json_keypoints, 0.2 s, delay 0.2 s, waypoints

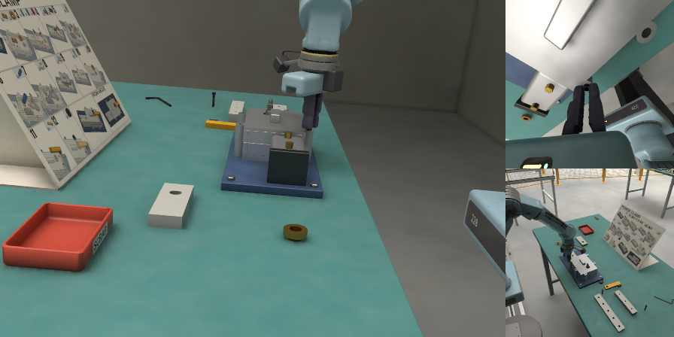R 487 -88 89, 0 0 -100, -58 -82 0, 8. Base. Camera 572 902 317, 1 -95 -31, -100 -4 8
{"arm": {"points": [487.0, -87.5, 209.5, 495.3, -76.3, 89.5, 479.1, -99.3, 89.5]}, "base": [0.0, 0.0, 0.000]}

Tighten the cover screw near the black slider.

{"arm": {"points": [485.6, -85.8, 209.4, 495.7, -84.6, 89.5, 475.9, -87.0, 89.4]}, "base": [0.0, -0.3, 0.000]}
